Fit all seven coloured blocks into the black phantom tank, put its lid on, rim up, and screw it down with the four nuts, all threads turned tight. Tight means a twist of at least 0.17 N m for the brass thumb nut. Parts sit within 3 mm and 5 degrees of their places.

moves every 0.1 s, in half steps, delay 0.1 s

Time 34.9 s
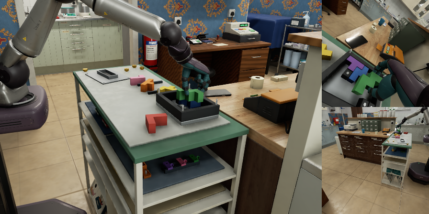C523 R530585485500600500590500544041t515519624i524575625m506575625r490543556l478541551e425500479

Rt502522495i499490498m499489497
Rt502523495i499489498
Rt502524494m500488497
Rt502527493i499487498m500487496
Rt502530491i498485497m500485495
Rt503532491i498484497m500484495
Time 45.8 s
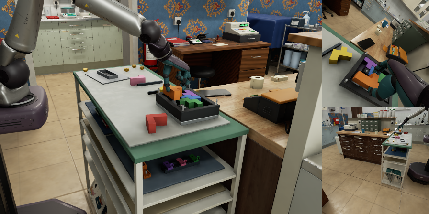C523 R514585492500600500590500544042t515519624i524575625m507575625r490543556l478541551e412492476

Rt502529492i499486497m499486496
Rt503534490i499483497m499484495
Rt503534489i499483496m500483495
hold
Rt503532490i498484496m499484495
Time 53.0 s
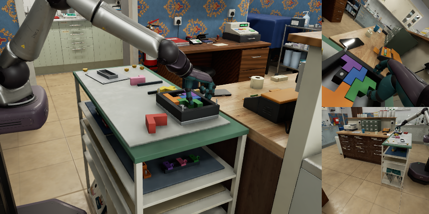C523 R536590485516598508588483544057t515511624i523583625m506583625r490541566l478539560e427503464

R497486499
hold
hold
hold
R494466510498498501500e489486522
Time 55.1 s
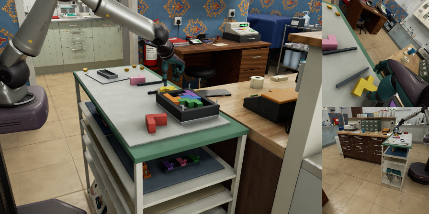C523 R511591533500600500557500582060t515509624i523584625m506584625r490541566l478539560e424499482

R499498498
hold
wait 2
R498514496
R498528496500498500500
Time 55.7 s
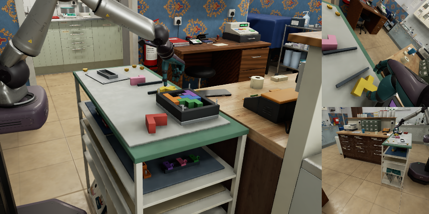C523 R511592533500600500557500582060t515509624i523584625m506584625r490541566l478539560e424499482

R498538496
R499534498
R497524499
hold
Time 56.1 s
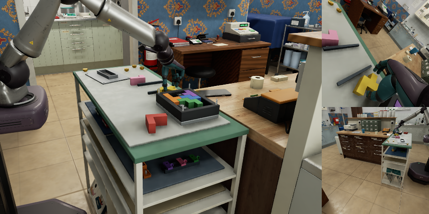C523 R511598533500600500556500583060t515509624i523584625m506584625r490541566l478539560e427501481

hold
Rt500506500i500494500m500494500
Rt500512500i500488500m500488500
Rt500503500i500496500m500495500
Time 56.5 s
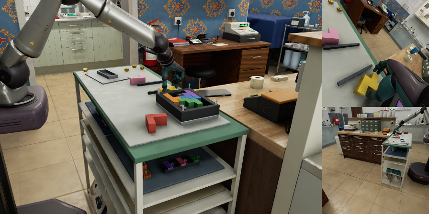C523 R511598533500600500556500583050t515514624i524579625m506579625r490541566l478539560e427501481

Rt500512498i500495499m500495499r500500499l501501499
Rt502527494i499488498m500490497r500500497l501500497
Rt504544484i498478495m499480493l501500497
Rt505544483i498477494m499478492r500500497l501500497
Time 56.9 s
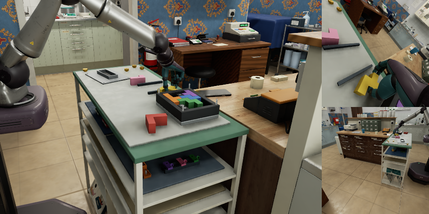C523 R511598533500600500556500583041t515520624i523576625m506576625r490540564l479539557e427501481

Rt505544481i498474493m499476491r500500497l501500497
R499498498
Rt505542483i498476494m499477492r500500497l500500498
Rt504536487i498479495m499481494l500500498
Rt503531491i498483497m500484496r500501497l500500498
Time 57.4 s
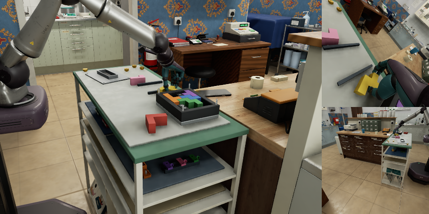C523 R511598533500600500556500583041t515520624i524576625m506576625r490540560l479539554e427501481

R497492499t502524494i498487498m500487497r500501497l500501498
R497462499t501518496i499489499m500490498
R498426496t501515497i499491499m500492498r500501498l500501499
R501394490500502500500t501514497l500501499
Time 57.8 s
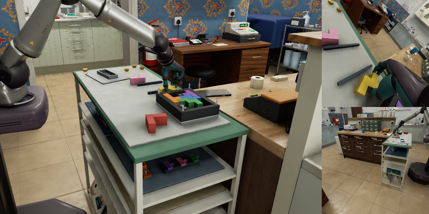C523 R511595533500600500556500583042t515519624i524576626m506576625r490541557l479540552e425499481

R506388474500506500500t502520496i499489498m500490497r500501499
R517410436500518500500t503528493i498485497m499486496r500501499l500501499
R530442397500530500500t504535488i498481495m499482494l500501500
R540472364500538500500t504537488
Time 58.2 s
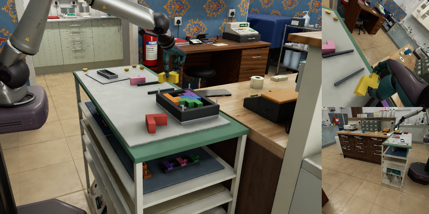C523 R513578526501600500561500579041t515519624i523575626m506575625r490542556l478541551e418495480

R543488351501540502500i498480495m499481494
R545494345500542500500m499482494
R544498348500542500500t503534489i499482496m500483495
R540506357500540500500t502530491i499484497m500486496
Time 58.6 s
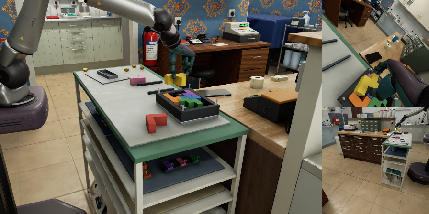C523 R520576501500600500579500562041t515519625i523575625m506575625r490543556l478542551e418495474

R536518371500536500500t502527493i499486497m500488497r499501500
R525538409500526500500t502524494i499487498m499489497
R514552447t502522495i499488498
R504542477497506499500t501521495i499489498m500490497
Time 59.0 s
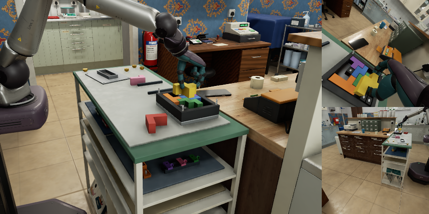C523 R526580480500600501589500545041t515519624i524575626m506575625r490543556l478542551e421498470

Rt501520496
Rt501521495
R498498501500500500500t502526493i499486497m500488496
R498498501t502529492i499485497m499486496
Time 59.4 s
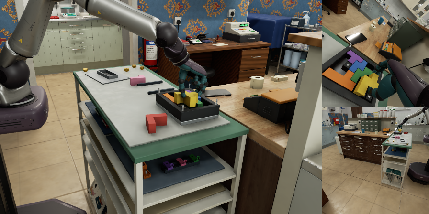C523 R527584478500600500590500544042t515519624i524575625m507575625r489543556l478542551e422498470

Rt502532490i499483496m499485495
Rt503533490i498483496m499484495
hold
Rt503532490m500485495
Rt502530492i499484497m500486496
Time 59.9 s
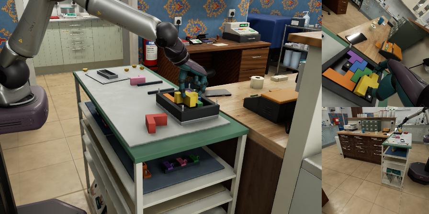C523 R527584479500600500590500544041t515519624i523575625m506575625r489543556l478542551e422498470

Rt502527493i499486497m500487497
Rt502526493
Rt502523494i499488497m499489497
Rt501520495i499489498m499490497
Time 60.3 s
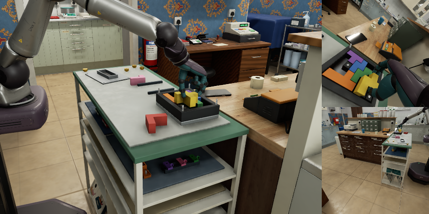C523 R527584479500600500590500544041t515519624i524575625m507575625r489543556l478542551e422498470

R498500501502500499500t501520496
R499502503504498500500t502524495i499488498m500489497
R499506503t502529492i498485497m500486496
R498508501t502531492
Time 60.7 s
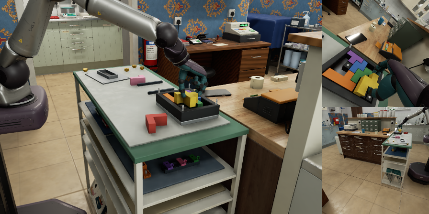C523 R527585479500600501590499544042t515518625i524575625m506575625r489543556l478542551e423499469

R497510499
R497510499i499485497
hold
Rt502528492
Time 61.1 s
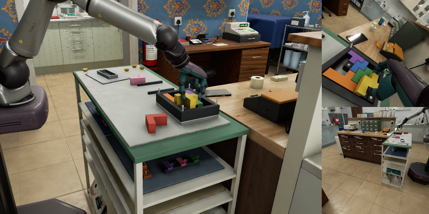C523 R527587479500600502590499545041t515519625i523575625m506575625r489543556l478542551e423499469

hold
Rt502526493i499486497m499487496
Ri499487497
R500500500m499488497
R498506501
R498514501498502501500
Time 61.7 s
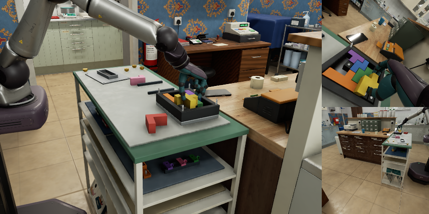C523 R527588479500600502590499545041t515519624i524575625m506575625r489543556l478542551e424500469

R496518502
R498520501t502521495i499490498m500490497
R497514499t500507499i500496499m500497499
Rt500499500i500501500m500501500
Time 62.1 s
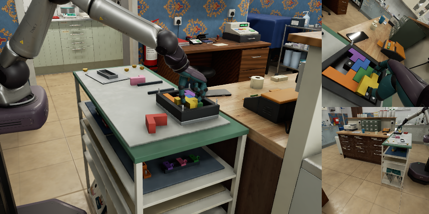C523 R527591479499600501590500544042t515518624i524575625m506575625r489543556l478542551e425500469

Rt500497500i500503500m500503500
Rt500496500i500505500m500505500
Rt500493500i500507500m500507500r500498503l501498502
Rt500495500i500504500m500504500r500499503l500499502
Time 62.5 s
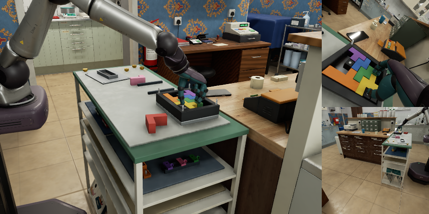C523 R527591479499600501590500544052t515513625i524580625m506581625r490543557l478541552e425500469

Rt500498500m500501500r500498506l501498505
Rr500499504
Rt500501500r500500502
Rr500500502l500500502
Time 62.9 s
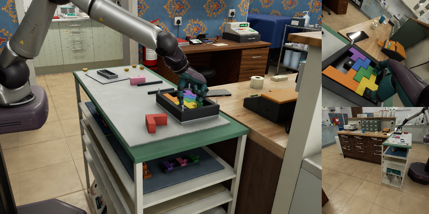C523 R527591479499600501590500544056t515512625i524582625m506582625r490541563l478539557e425500469

hold
Rr500500502l500500502
Rr500500502
R498494501l501500502
R497468499500498500500
R491440496500490500500t500505500i500495500m500495500r500499501e482484505
R470436482500466500500e477486479
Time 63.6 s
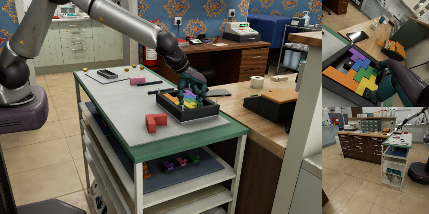C523 R527589479499600501590500544055t515512625i524582625m506582625r490541565l479539560e423499469

R448452472500438500500t500505500i500495500m500495500e480494452
R432476460502418499500t500504500i500495500m500495500e488506433
R426490456502408499500t500504500i500495500m500496500
R422496454502404499500t500500499i499500500m500499500
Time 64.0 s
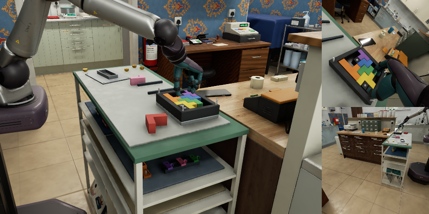C523 R518581474499600500568500574042t515518625i524575625m506575625r490540566l479539560e420499460

R420500455500404500500t501512498i499495499m500494498r500500499l500500499
R420498455500404500500t500502500i500499500m500499500r501500500l500499500
R423502456500406500500t500511498i500494499m500494498r500500499l500500499
R434518463501420502500t499496501i501501501m500502501r500500501l500500501
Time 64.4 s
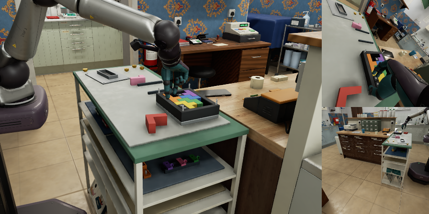C523 R505581466500600500516500599032t516524624i523572625m506571625r490540566l479539559e421503452

R448536472501438502500
R468552483501462502500
R482556492500480500500i500501500
R492542498
